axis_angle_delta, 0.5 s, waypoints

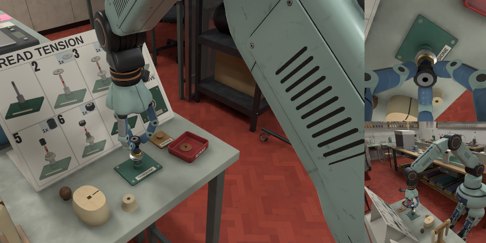R 568 19 92, 0 0 -100, -97 -26 0, 22, tips 0 -18 146, 16 10 147, -17 10 147. Base. Camera 35 195 527, 71 -40 -58, -50 -87 -1

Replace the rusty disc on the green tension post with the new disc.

position: 0.1 0.0 -0.1; rotation: -0.08 -0.51 -0.86 0.9; gripper: 3.6; thumb: 0.0 -0.7 0.0; index: 0.6 0.4 0.0; middle: -0.6 0.3 0.0
base: 0.0 0.0 0.0
